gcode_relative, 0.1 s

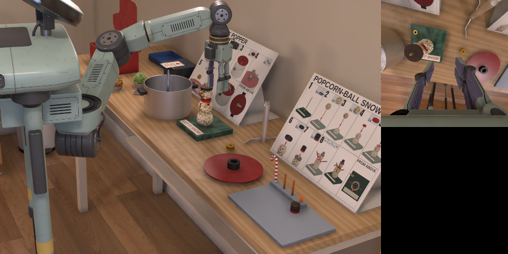R 727 233 205, 1 0 -100, 36 -93 0, 47. Base. Camera 25 -1491 914, 30 85 -42, 95 -32 4

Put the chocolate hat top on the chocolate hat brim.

G91 G1 X1.1 Y-21.9 Z-3.2
